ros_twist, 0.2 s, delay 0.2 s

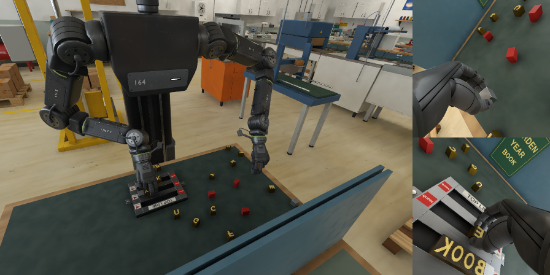R 203 -82 890, 2 0 -100, 100 -3 2, 19, tips 13 22 104, 20 53 105, 6 54 105, -8 36 47, -18 35 43. L 291 343 905, 0 0 -100, -93 38 0, 19, tips 13 -22 104, 20 -54 106, 5 -54 106, -8 -35 49, -18 -34 44. Base. Camera 751 -171 1474, -73 42 -54, 46 88 5

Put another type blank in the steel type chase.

right_twist: {linear: {x: -0.001, y: -0.001, z: 0.002}, angular: {x: 0.00, y: 0.00, z: 0.00}}
right_gripper: {position: 0.022}
right_thumb: {thumb_x: 0.000, thumb_y: -0.013, thumb_z: 0.003}
right_index: {index_x: 0.002, index_y: 0.014, index_z: 0.003}
right_middle: {middle_x: -0.001, middle_y: 0.013, middle_z: 0.003}
right_ring: {ring_x: 0.000, ring_y: 0.000, ring_z: 0.000}
right_little: {little_x: 0.000, little_y: 0.000, little_z: 0.000}
left_twist: {linear: {x: -0.051, y: -0.139, z: 0.042}, angular: {x: 0.02, y: 0.06, z: -1.04}}
left_gripper: {position: 0.004}
left_thumb: {thumb_x: 0.000, thumb_y: 0.000, thumb_z: 0.000}
left_index: {index_x: 0.000, index_y: 0.000, index_z: 0.000}
left_middle: {middle_x: 0.000, middle_y: 0.000, middle_z: 0.000}
left_ring: {ring_x: 0.000, ring_y: 0.000, ring_z: 0.000}
left_little: {little_x: -0.002, little_y: -0.005, little_z: -0.005}
cmd_vel: {linear: {x: 0.000, y: 0.000}, angular: {z: 0.00}}
